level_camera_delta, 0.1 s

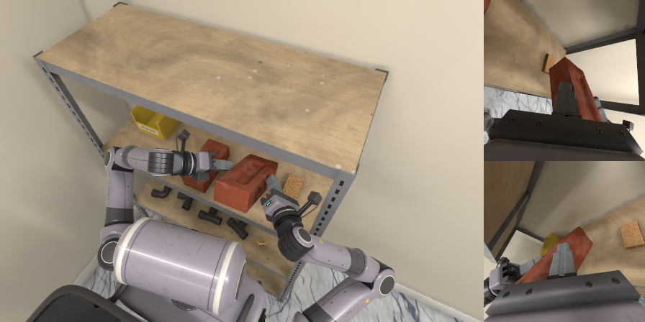R 77 671 420, -17 25 95, 75 66 -4, 0. L -47 683 482, 78 53 32, 61 -75 -26, 0. Camera 2004, -1 81 59, 100 1 0

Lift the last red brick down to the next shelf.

R492529549502501500500 L516524539503498499500
